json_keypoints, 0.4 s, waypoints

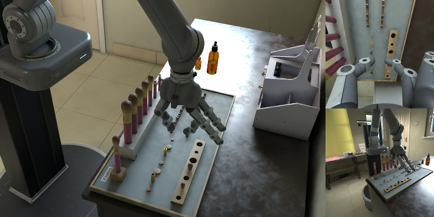R 564 29 134, 3 1 -100, 98 18 3, 25, tips 0 -25 175, 30 119 162, 0 23 178, -30 124 157. Base. Camera 893 -697 865, -36 68 -64, 87 49 3
{"arm": {"points": [561.1, 27.3, 254.3, 542.1, 24.8, 133.7, 586.4, 32.8, 135.0], "thumb": [0.0, -25.1, 175.3], "index": [30.3, 119.3, 161.8], "middle": [0.0, 23.3, 178.2], "ring": [-30.3, 124.3, 157.1]}, "base": [0.0, 0.0, 0.000]}

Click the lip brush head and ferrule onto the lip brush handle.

{"arm": {"points": [622.1, -9.8, 189.0, 604.2, -12.9, 68.3, 648.7, -4.9, 70.0], "thumb": [0.0, -25.5, 175.5], "index": [30.3, 125.1, 156.9], "middle": [0.0, 23.4, 178.3], "ring": [-30.3, 124.2, 157.3]}}
